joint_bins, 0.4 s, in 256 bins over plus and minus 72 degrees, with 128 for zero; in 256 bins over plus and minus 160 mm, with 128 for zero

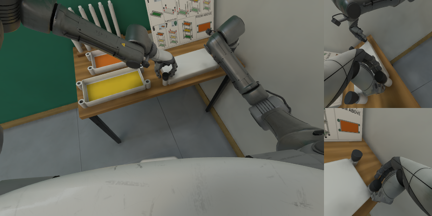R joints 31 33 -21 98 8 -102 70, 679 -384 69, -1 0 -100, 68 -73 -1, 41, tips 14 22 134, 26 79 136, 6 79 136, -10 43 69. L joints 95 34 -112 105 70 -16 27, 586 -70 70, -1 0 -100, -22 98 0, 40, tips 14 -23 134, 26 -79 136, 7 -79 135, -10 -43 69. Torso joints 529. Base. Head -6 61. Camera 120 -8 589, 47 -5 -88, -10 -100 0

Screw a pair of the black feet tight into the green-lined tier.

121 142 131 138 155 157 86 98 128 129 128 128 128 128 128 128 128 128 128 128 100 130 157 138 74 72 199 100 128 128 128 128 128 128 128 128 128 128 128 128 128 128 128 128 128 128
